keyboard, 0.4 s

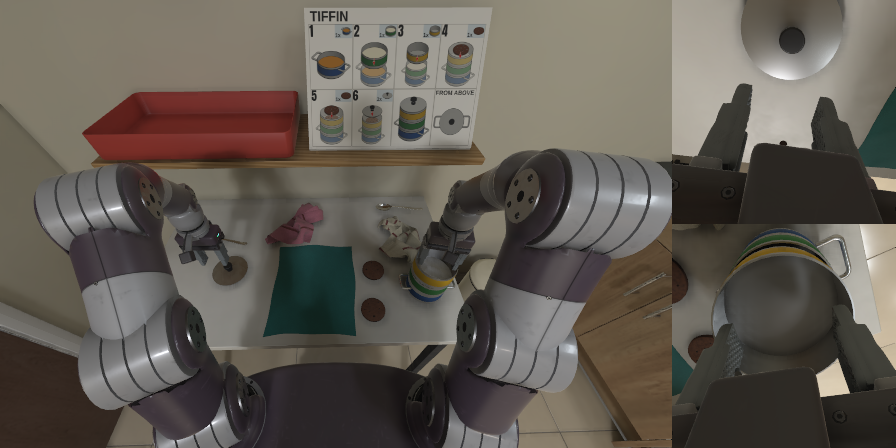R 269 557 370, 2 100 0, 98 -2 -22, 74. L -343 593 398, 1 100 -1, 100 -1 0, 50. Base. Head 0 48. Camera 708, 0 74 67, 100 0 0

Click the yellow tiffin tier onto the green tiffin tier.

R> f11 s1 x3
